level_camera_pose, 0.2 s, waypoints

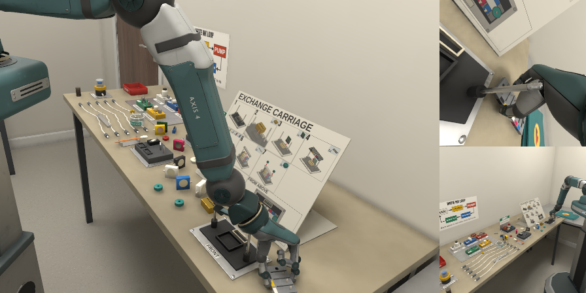R 165 530 513, 13 92 -38, 96 -1 29, 28, tips 15 16 124, 16 73 125, 6 45 63. Base. Camera 541, 3 42 91, 100 -7 0
R541632378513592462596499529028t500500500i500500500m500500500 B500500500

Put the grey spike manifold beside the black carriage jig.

R541633378513592462596499529012t502522496i502478494 B500500501
